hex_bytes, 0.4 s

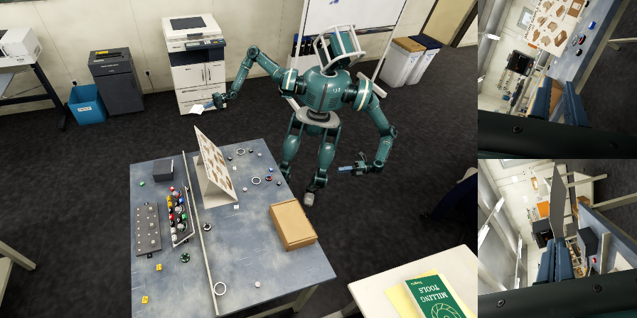R -220 1032 1439, -86 17 -47, 15 99 8, 0. L 587 1116 953, -99 10 -5, 8 96 26, 17. Base. Camera 2009, 1 73 68, 100 -1 0

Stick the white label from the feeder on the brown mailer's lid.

800800800800800800FFF800800800800800800D8ECA5AB2574
